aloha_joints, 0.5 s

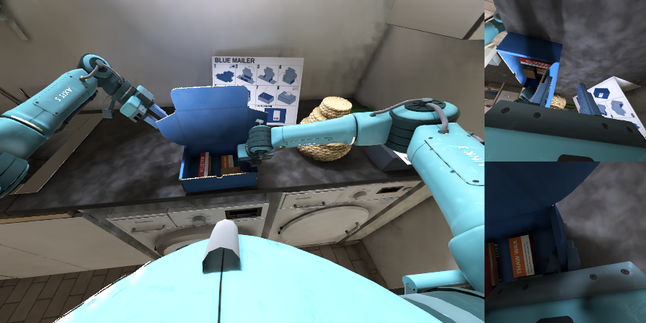R joints 86 27 -106 100 -129 66 -96, 533 -79 31, 50 3 -86, 3 -100 -1, 9. L joints 78 36 -62 58 -77 88 -68, 599 209 164, 3 -57 -82, 100 3 2, 48. Torso joints 482. Base. Head -5 47. Camera 108 -7 479, 68 -6 -73, -9 -100 0
[1.356, 0.636, -1.089, 1.013, -1.339, 1.536, -1.194, 0.44, 1.498, 0.478, -1.853, 1.747, -2.243, 1.152, -1.679, 0.08, 0.482, 0.000, 0.000, 0.000, -0.089, 0.821]

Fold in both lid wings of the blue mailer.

[1.200, 0.704, -0.987, 1.195, -1.191, 1.405, -1.164, 0.55, 1.487, 0.477, -1.855, 1.740, -2.245, 1.141, -1.673, 0.00, 0.482, 0.000, 0.000, 0.000, -0.090, 0.821]
